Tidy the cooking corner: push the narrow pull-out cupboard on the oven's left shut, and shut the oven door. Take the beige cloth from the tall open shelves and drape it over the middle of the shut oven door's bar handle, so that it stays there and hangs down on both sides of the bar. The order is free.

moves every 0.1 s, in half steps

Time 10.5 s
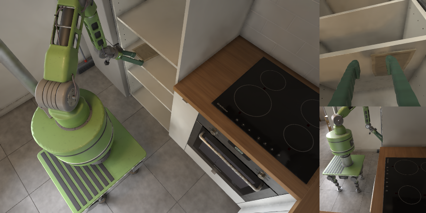C561 R462786503555572543438500579070e414631452

R504522588
R518528580502500499500
R526530570
R524526549
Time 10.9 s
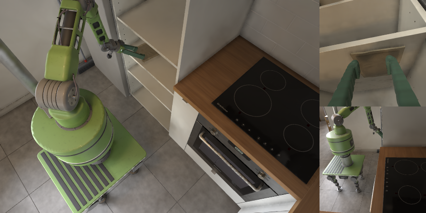C561 R465792521556571543439501579070e413641457

R519520532
R511510516
hold
hold
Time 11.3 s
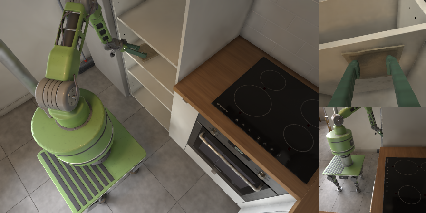C561 R467794525556571543439500579070e415645458

hold
hold
R501504502
R499508504
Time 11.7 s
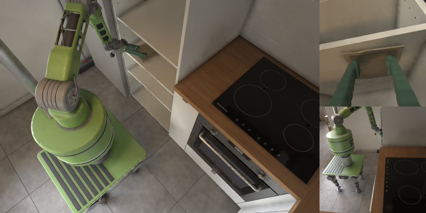C561 R467795526556571543439500579070e415645458

R500510506
R499510504
R501510502
R500512500
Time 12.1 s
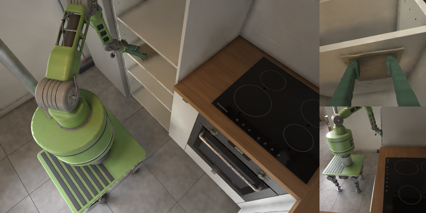C561 R467797526556571543439500579070e415647459

R500512500
R500500500
hold
hold
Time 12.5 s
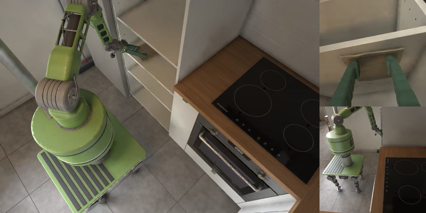C561 R467797526556571543439500579070e415647459

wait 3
R500502500500500500490
R500502500500500500490
R500504500500500500490
hold
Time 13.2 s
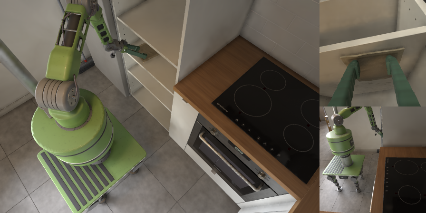C561 R467797526556571543439500579070e415647459

hold
R500504500500500500490
R500506500500500500490
R500506500500500500490
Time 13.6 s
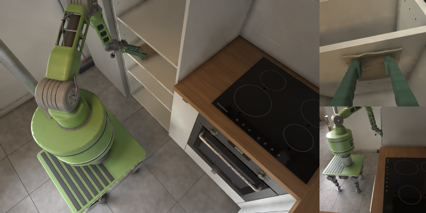C561 R467797526556570544439500579059e415648459

R500504500500500500490
R500504500498500501490
R498506501499500502490
R499506498501500502490
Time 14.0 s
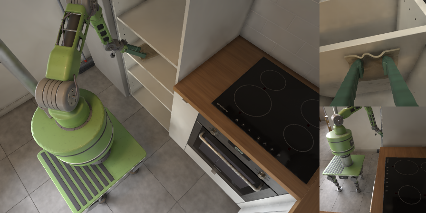C561 R467797527556571543439500579050e415647459

R499504498500500500490
hold
R500506500500500500490
R500506500500500500490
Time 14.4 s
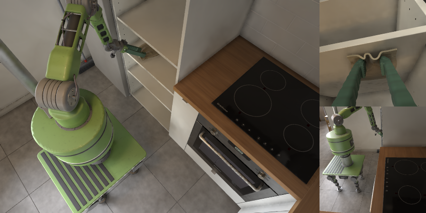C561 R467797526556570544439500579036e415647459

R500504500500500500490
R500504500500500500490
R500506500500500500490
R500504500498500501490
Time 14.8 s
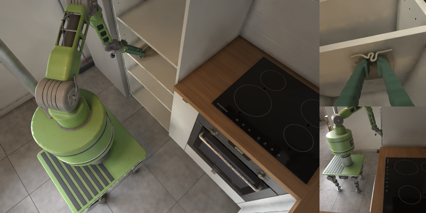C561 R467797526556570544439500579016e415648459

R498504499499500502491
R499506498501500502493
R499504498500500500495
R500504500
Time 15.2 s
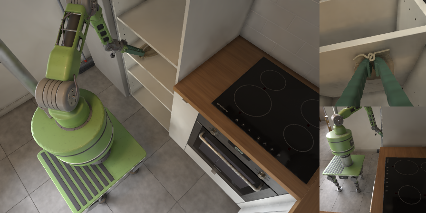C561 R467797526556571543439500579005e415647459

hold
hold
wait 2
R492486494
R484470486
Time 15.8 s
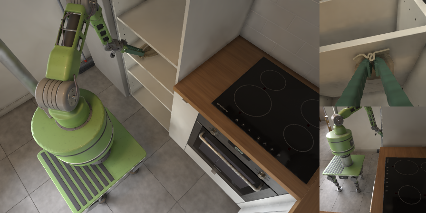C561 R466796526556571543439500579005e415646459

R473452472
R465442458499500502500
R461452434495500505500
R462472415492500508500
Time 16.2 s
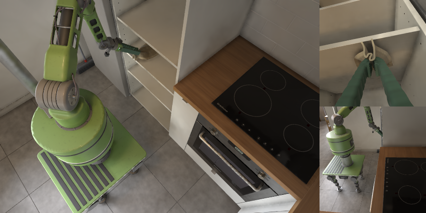C561 R459785516554572543438499579005e411633453

R462492403490498509500
R466506395491498511500
R473512391491500511500
R484516390491500511500
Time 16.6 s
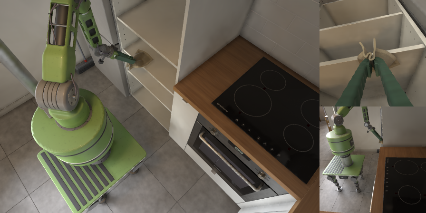C561 R452785493548579539437499578005e410624448

R498520390490498509500
R515524392490496509500
R531530398492496508500
R544532405493496506500
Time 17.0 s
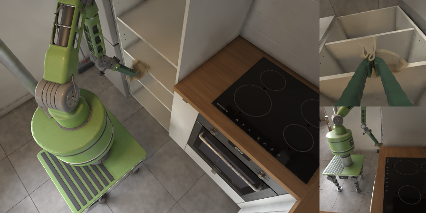C561 R454789473542583536435500576005e422624446

R555534414495496505500
R564534418497496503500
R571530420497496503500
R573524421498496501500
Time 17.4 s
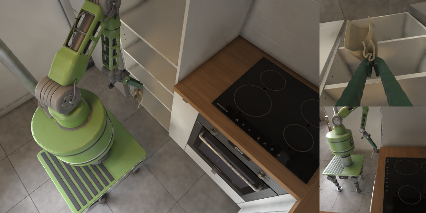C561 R468797451537586534433500574005e448631438

R573516419498496501500
R572506417
R571494413499500498500
R569482414501502496500
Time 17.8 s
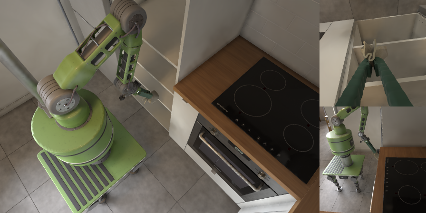C561 R485799433536586535431500573004e472633417

R568472416501504496500
R566464419503504495500
R565460419503504495500
R567458421503504495500
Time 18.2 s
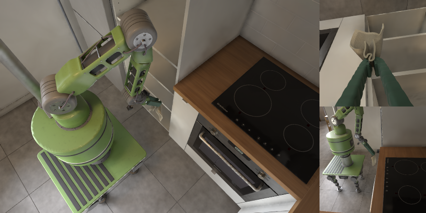C561 R499791414540584536433500574004e482626390

R568458423505504495500
R569460422506506492500
R569464422506506492500
R571466422506506490500
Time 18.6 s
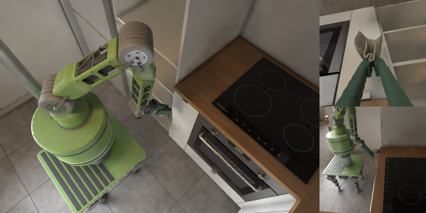C561 R515782397545581538436500577004e481619366

R571466420507506490500
R570468418509506487500
R568472416508506485500
R568474416510506485500
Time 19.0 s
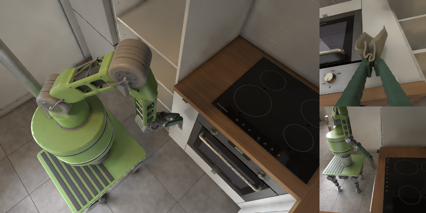C561 R530775379554574541439501579005e479618346

R570476416510506485500
R570476416512506482500
R570478418511508480500
R572478417511508480500
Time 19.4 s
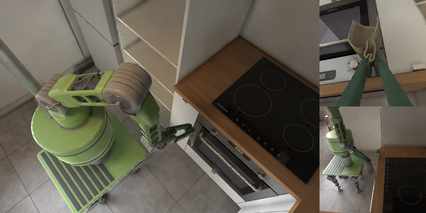C561 R544771362563564545441501581004e478624330

R572478417511508480500
R572478417514508482500
R573478419514508482500
R576480424511508480500
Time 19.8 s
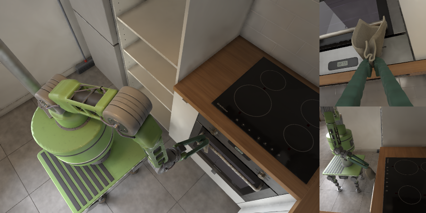C561 R562765342574548547446500584004e477633317

R582484435511506480500
R585490449510506483500
R588496467510506485500
R588498481508506485500
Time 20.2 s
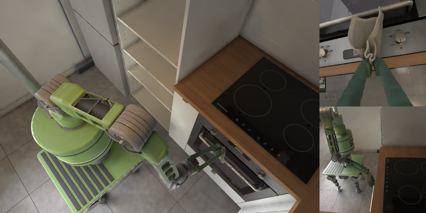C561 R581763330580535549448500585004e481646311

R586502494506504486500
R580506502505504488500
R564506507504504491500
R546504508503504495500
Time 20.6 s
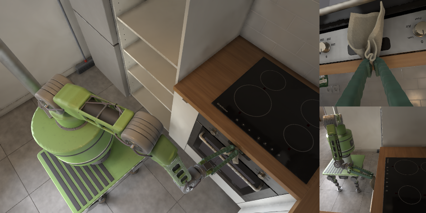C561 R598764330583526550448501586004e487659313

R524502506
hold
hold
R500500500502500499500
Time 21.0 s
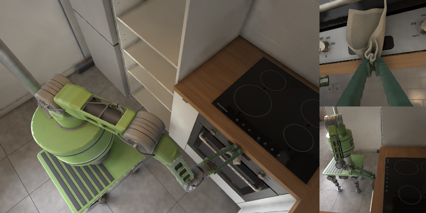C561 R601764331584525549450500586004e488661314

hold
R500500500
hold
hold
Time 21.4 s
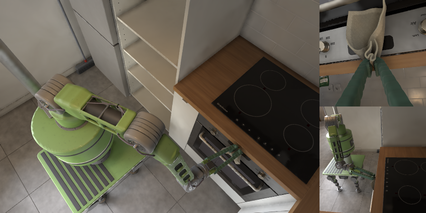C561 R601764331584524549449500586004e488661314

hold
hold
hold
hold
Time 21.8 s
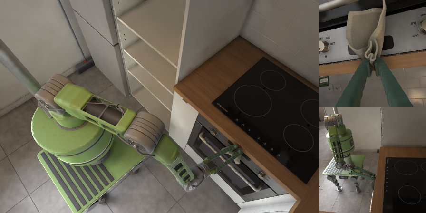C561 R601764331584524549449500586004e488661314

hold
hold
hold
hold
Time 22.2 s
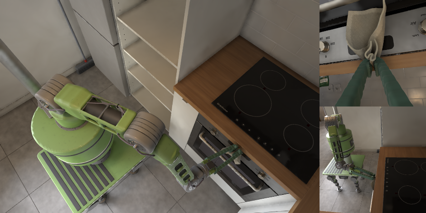C561 R601764331584524549449500586004e488661314

hold
hold
hold
R500520500
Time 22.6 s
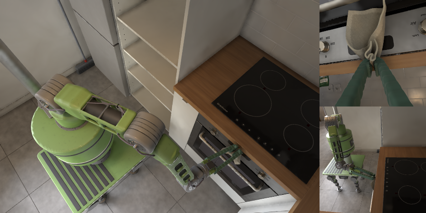C561 R601764331584524549449500586004e488661314

R501540502
R503554503500500500500
R505560505499500502500
R508564508495502505500
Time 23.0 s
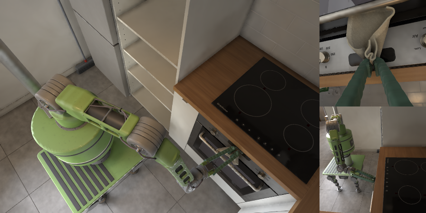C561 R601773331583524550449500586004e489671313

R510564512494502508500
R507564509493502512500
R500566500493502512500
R494566493492500515500
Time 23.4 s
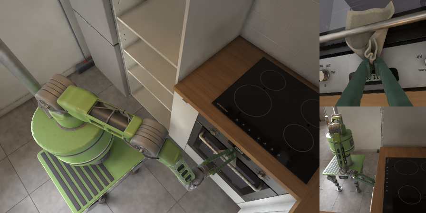C561 R603789333581533548449500586004e491679315

R488562489490500515500
R475540478490500515500
R461520465490502517500
R458516460491500519500
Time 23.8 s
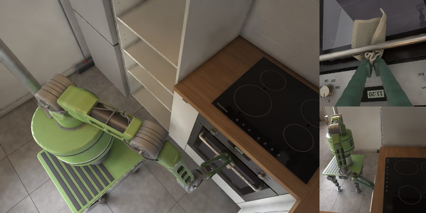C561 R597799328577545545449500586004e490678314

R461524465490500517500
R470540475490500517500
R481548483492500515500
R490548488493500512500
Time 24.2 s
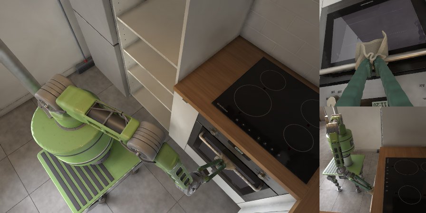C561 R591807322570557542449500586004e489677312

R494540493494500510500
R495524497
hold
hold
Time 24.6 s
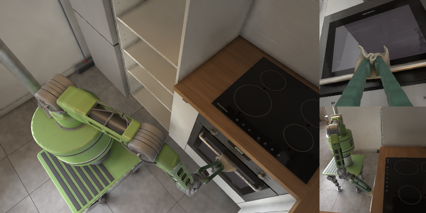C561 R590812321568561541449500586004e489680312

hold
hold
hold
hold
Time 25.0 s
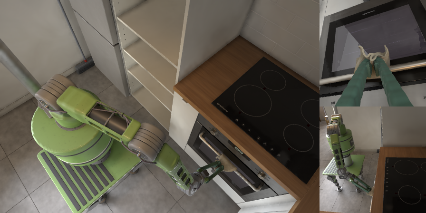C561 R590812321568561541449500586004e489680312

hold
hold
hold
hold
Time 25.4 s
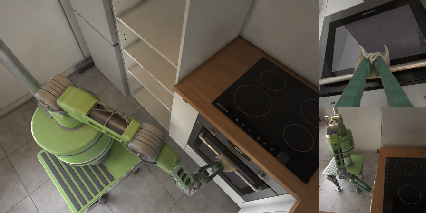C561 R590812321568561541449500586004e489680312

hold
hold
hold
hold
